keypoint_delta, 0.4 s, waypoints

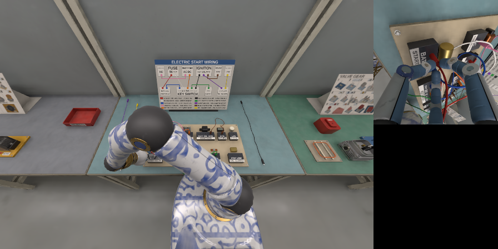R -214 693 272, 26 86 45, 43 -52 74, 11, tips 0 -9 147, 13 8 146, -13 8 146. Base. Head 0 55. Camera 770, 0 82 57, 100 0 0

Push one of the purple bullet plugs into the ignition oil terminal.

R499497499502498503498503497t500500500i498499500m501499501 B500500500
